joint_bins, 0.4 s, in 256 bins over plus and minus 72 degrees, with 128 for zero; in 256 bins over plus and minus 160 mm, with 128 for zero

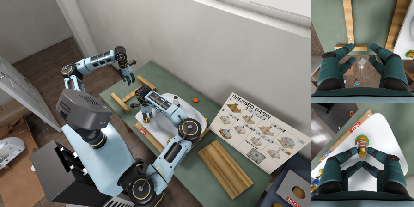R joints 94 0 -91 94 -86 88 -138, 356 100 188, 0 1 -100, 63 78 1, 18, tips 19 -17 130, 19 17 130, -19 4 127, -19 -5 128. L joints 110 79 -97 110 -82 100 -59, 420 369 252, 0 0 -100, 0 -100 0, 34, tips 18 25 131, 19 -25 131, -19 -25 131, -19 24 131. Torso joints 668. Base. Camera 86 -344 1013, 35 47 -81, 73 -68 -7

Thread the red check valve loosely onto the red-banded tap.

130 129 127 134 129 127 219 7 128 128 128 128 129 128 128 128 128 128 127 129 128 128 128 128 128 128 128 77 128 128 128 128 128 128 128 128 128 128 128 128 128 128 128 128
